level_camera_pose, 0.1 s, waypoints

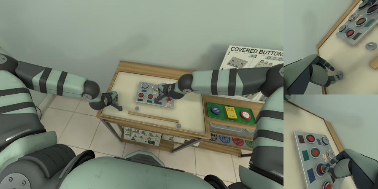R 112 561 357, 0 100 0, -24 0 97, 0, tips 12 34 104, 14 44 105, 6 37 53, -9 36 47. L -151 580 320, 2 100 0, -10 0 -99, 7, tips 13 -25 104, 13 -53 105, 6 -36 62, -8 -34 55. Base. Head 10 57. Camera 624, 0 84 54, 100 0 0
R528640339500600500476500597000t500500500i500500500m500500500r500500500 L462645330502600500490500401007t500500500i500500500m500500500r500500500 B500500500 E500500

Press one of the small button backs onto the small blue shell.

R527641339500600500476500597000t502510496i502489496 L461645330502600500491500400007t500499500i502499501 E501497
